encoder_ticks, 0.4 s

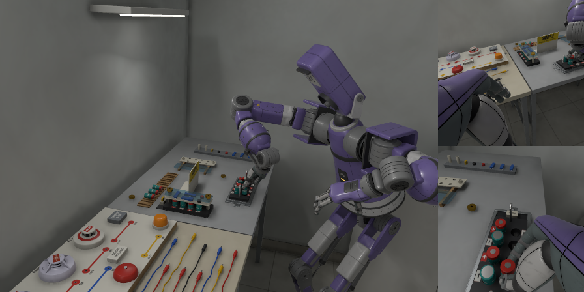R joints 130 39 -124 132 86 -100 -117, 356 -237 882, 43 -24 -87, -74 -65 -18, 8, tips 16 31 124, 16 64 125, 7 45 63, -10 43 56. L joints 113 96 -71 115 130 -73 -14, 361 297 1062, -27 -32 -91, -76 64 0, 96, tips 15 12 123, 21 -106 124, 4 -106 125, -13 -107 122. Torso joints 399. Base. Camera 1104 975 1582, -42 -84 -35, -90 43 5
3523,2488,639,3550,3025,910,715,8,16,31,124,16,64,125,7,45,63,-10,43,56,3332,3139,1242,3355,3523,1217,1894,96,15,12,123,21,-106,124,4,-106,125,-13,-107,122,399,0,0,2048

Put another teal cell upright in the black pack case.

3516,2487,635,3544,3023,911,712,0,16,39,122,17,56,123,7,44,63,-10,43,56,3332,3139,1242,3355,3523,1216,1894,96,15,12,123,21,-106,124,4,-106,125,-13,-107,122,399,0,0,2048
